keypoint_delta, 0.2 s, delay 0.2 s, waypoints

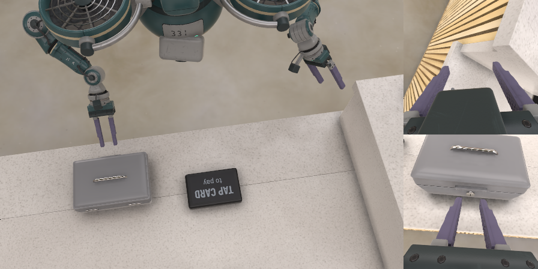R -352 1221 507, 10 68 -73, -99 0 -13, 32. L 391 1125 672, 55 78 -30, 52 -60 -60, 80. Camera 1302, -3 92 40, 100 3 0

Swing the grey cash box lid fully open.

R504536473500492494500492494 L500500500500501500499501499
